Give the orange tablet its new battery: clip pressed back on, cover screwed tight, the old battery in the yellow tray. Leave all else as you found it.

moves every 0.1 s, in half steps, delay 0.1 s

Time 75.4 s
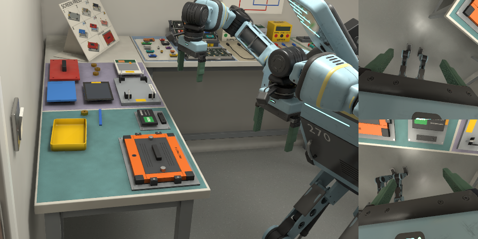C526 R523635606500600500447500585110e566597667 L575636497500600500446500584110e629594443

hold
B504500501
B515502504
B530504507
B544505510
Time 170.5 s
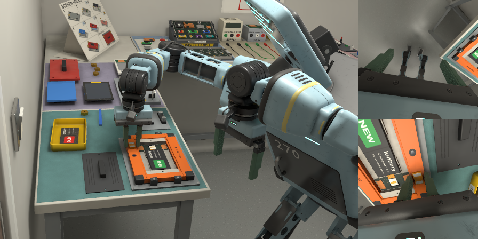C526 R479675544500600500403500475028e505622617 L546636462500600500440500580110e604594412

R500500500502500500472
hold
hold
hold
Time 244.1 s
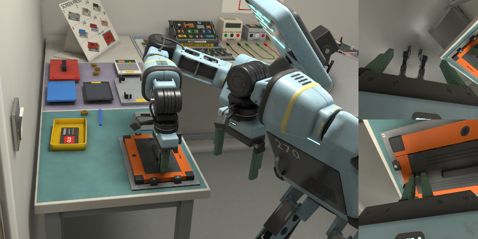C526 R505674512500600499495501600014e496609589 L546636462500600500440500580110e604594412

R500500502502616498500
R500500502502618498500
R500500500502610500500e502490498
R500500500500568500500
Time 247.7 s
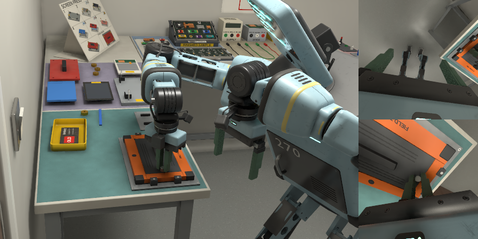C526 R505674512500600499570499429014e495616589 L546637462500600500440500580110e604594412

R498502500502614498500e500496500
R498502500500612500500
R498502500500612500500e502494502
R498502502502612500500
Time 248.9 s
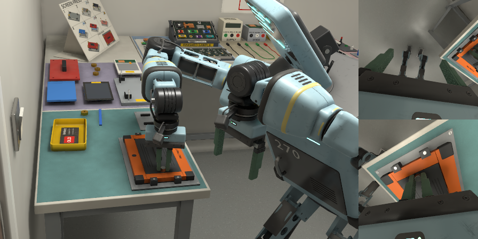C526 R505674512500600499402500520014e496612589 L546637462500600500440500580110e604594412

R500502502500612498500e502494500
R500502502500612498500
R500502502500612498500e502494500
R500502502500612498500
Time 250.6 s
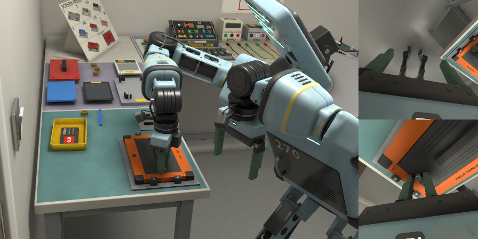C526 R505674512500600500530500595024e497608588 L546636462500600500440500580110e604594412

hold
R500488500
R500472500500500500540
R504452502500500500540
R512436503500500500539
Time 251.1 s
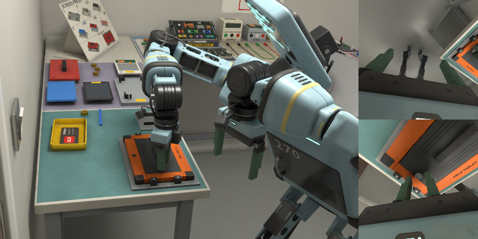C526 R505668513501600500530500595045e497605589 L546636462500600500440500580110e604594412

R522432506e509476509
R531440507e507480507
R531454507
R527468507
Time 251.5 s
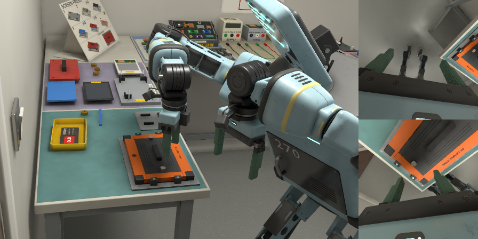C526 R511655514500600499530501595070e500600591 L546636462500600500440500580110e604594412

R518484506500500500500
hold
hold
hold
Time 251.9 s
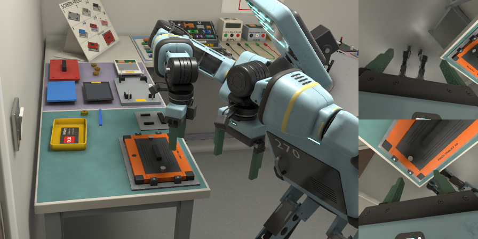C526 R513653515500600499530501595070e500599591 L546636462500600500440500580110e604594412

hold
hold
hold
hold
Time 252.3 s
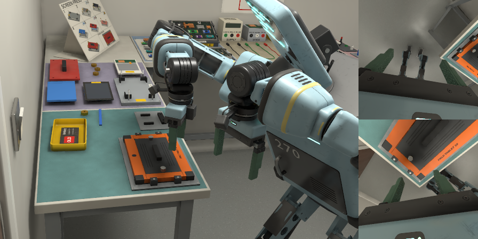C526 R513653515500600499530501595070e500599591 L546636462500600500440500580110e604594412

hold
hold
hold
hold
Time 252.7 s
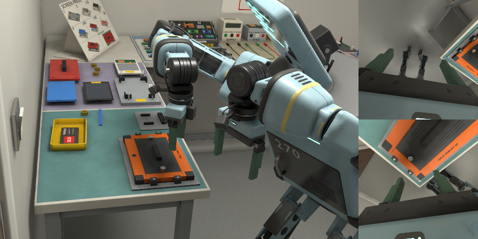C526 R513653515500600499530501595070e500599591 L546636462500600500440500580110e604594412

done
